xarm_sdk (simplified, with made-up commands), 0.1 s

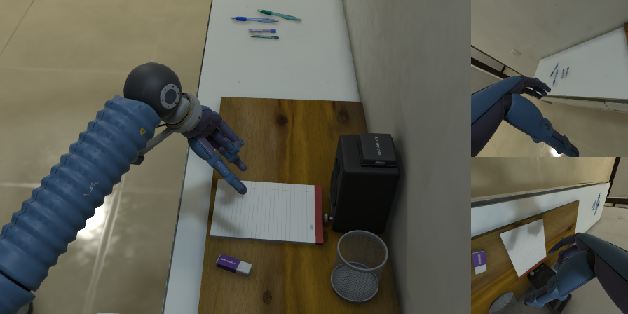R 586 -574 155, 27 -70 -66, 63 65 -42, 64, tips 15 -14 142, 15 96 142, 6 34 80, -9 31 71. L 812 -20 238, 0 0 -100, -100 0 0, 116, tips 15 27 139, 23 -111 142, 6 -111 142, -11 -112 137. Camera 92 -1096 871, 50 54 -68, 74 -67 1
right.set_servo_cartesian([586.1, -574.1, 154.7, -147.6, 38.1, 157.4])
right.set_gripper_position(468)
right.move_thumb(15.3, -13.6, 142.2)
right.move_index(14.9, 96.1, 142.2)
right.move_middle(6.2, 34.5, 80.1)
right.move_ring(-9.0, 31.0, 70.7)
left.set_servo_cartesian([811.7, -20.3, 238.2, 179.9, 0.1, -90.0])
left.set_gripper_position(850)
left.move_thumb(15.1, 26.8, 138.8)
left.move_index(23.1, -110.9, 142.2)
left.move_middle(6.0, -110.8, 142.1)
left.move_ring(-10.5, -111.5, 137.5)

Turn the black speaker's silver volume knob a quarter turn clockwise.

right.set_servo_cartesian([605.0, -582.8, 149.7, -147.6, 38.4, 157.4])
right.set_gripper_position(376)
right.move_thumb(15.3, -5.3, 141.7)
right.move_index(14.9, 86.1, 142.2)
right.move_middle(6.2, 34.5, 80.0)
right.move_ring(-8.8, 31.0, 71.4)
left.set_servo_cartesian([811.6, -20.3, 238.3, 179.9, 0.1, -90.0])
